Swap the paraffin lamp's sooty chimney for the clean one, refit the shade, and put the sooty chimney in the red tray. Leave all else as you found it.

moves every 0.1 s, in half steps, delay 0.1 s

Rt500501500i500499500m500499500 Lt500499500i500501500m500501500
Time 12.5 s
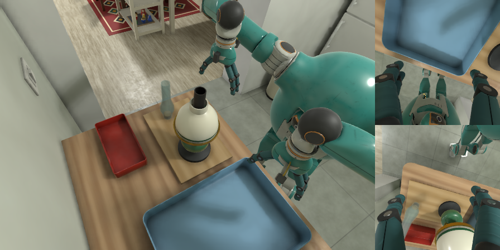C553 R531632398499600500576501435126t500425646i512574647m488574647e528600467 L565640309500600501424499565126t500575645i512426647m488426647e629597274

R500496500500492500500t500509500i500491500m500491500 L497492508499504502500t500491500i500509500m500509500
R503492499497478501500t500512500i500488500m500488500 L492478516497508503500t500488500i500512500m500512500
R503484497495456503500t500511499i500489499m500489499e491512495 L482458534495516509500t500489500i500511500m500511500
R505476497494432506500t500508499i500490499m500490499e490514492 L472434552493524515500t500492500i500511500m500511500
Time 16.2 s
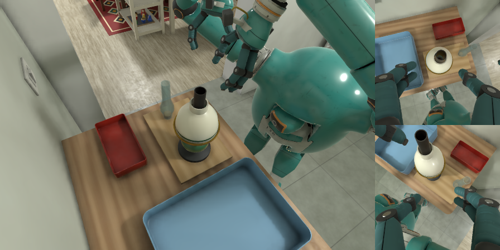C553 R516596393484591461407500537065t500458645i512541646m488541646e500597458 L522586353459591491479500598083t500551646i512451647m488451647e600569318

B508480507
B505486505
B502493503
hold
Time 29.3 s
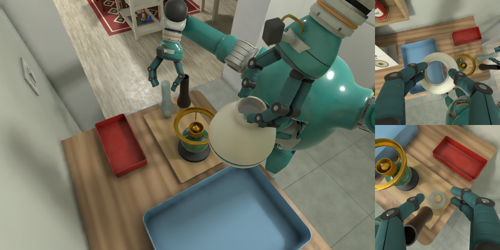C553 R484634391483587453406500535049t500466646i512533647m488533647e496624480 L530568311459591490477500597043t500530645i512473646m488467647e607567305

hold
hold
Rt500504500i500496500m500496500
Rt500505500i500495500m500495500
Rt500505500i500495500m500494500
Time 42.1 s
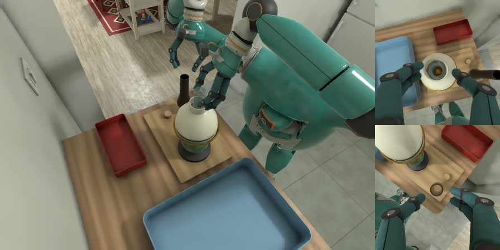C553 R502623403488594468406500535046t500468645i512532646m488532646e492618474 L513606355453586482477508597064t500540646i512462647m488457647e591576313

R495552487t500497501 L537432511
R499540493t500498500 L558444516
R501528498 L574458520
R501514498 L562474517
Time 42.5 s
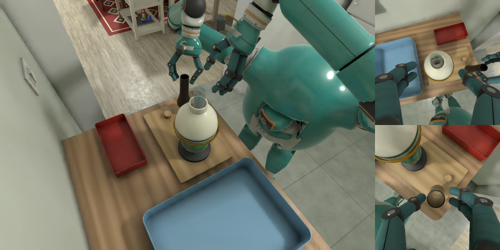C553 R501634400488594468406500535045t500468645i512531646m488530646e493623477 L522592358453586482477508597083t500551646i512451647m488450647e596569316

L539486510
R500502500 L517496505
hold
L500500500
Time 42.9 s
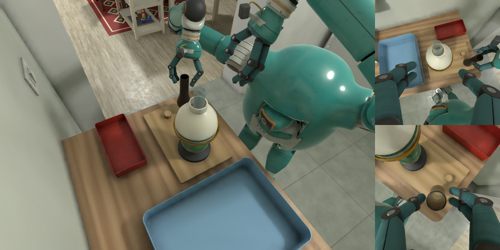C553 R501636400488594468406500535045t500468645i512531647m488530646e494624477 L532588360453586482477508597083t500551646i512451647m488450647e600565314

hold
Rt500504500i500496500m500496500
Rt500505500i500495500m500495500
Ri500495500
Rt500505500i500495500m500495500
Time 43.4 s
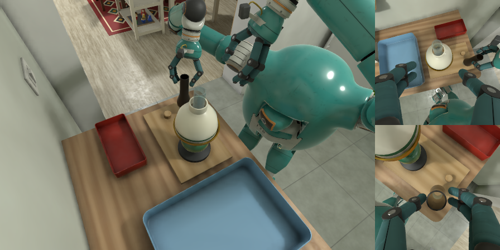C553 R501636400488594468406500535040t500471645i512528646m488528646e494624477 L532588360453586482477508597083t500551646i512451647m488450647e600565315

Rt500505500i500495500m500496500
Rt500505500i500495500m500496500
Rt500505500i500495500m500496500
Rt500499500i500495500m500496500
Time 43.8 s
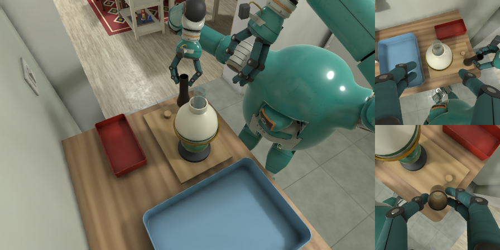C553 R501636400488594468406500535029t500476645i512522646m488523646e494624477 L532588360453586482477508597083t500551646i512451647m488450647e600565315

Rt500499500i500495500m500501500
Rt500505498i500498499m500498499
Rt500512496i500496498m500494498
Rt500513496i500495498m500493498
R500496500t500510497
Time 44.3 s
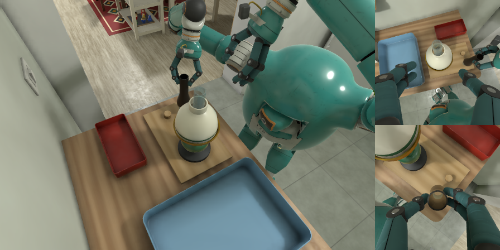C553 R501636400488594468406500535026t500477645i512520646m488522646e494624477 L532588360453586482477508597083t500551646i512451647m488450647e600565315

R498482499i500493498m500492498
R496466498500498500500
R490446487500494500500
R477430471500490500500t500511497i500492498m500491498
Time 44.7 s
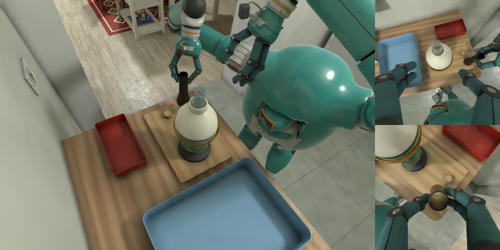C553 R500632400488594468406500535025t500478645i512520646m488522646e493622476 L532588360453586482477508597083t500551646i512451647m488450647e600565315

R459434448500482500500t500512496i500491497m500490497
R441442428500472500500t500513496i500490497m500489497
R432450418500468500500
R431456415499466502500
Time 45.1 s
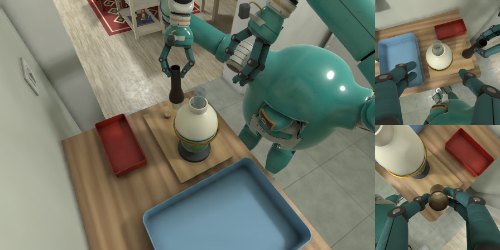C553 R492618389493594467402501521024t500479645i512519646m488522646e488609466 L532588360453586482477508597083t500551646i512451647m488450647e600565315

R431466415499460502500
R430476413499458502500
R428488412497458501500e494452420
R427500411497460501500
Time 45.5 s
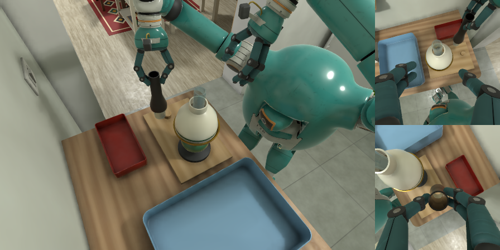C553 R477610370504594467400501491024t500479645i512519646m488521646e487595451 L532588360453586482477508597083t500551646i512451647m488450647e600565315

R425514410498464504500
R427520411498468504500
R433524420499474502500
R442524431499478502500
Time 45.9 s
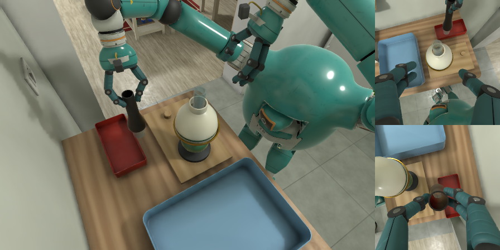C553 R461612350513594469407501464024t500479645i512519646m488521646e486587428 L532588360453586482477508597083t500551646i512451647m488450647e600565315

R455526447498482504500
R471532466499488502500
R485530485
hold
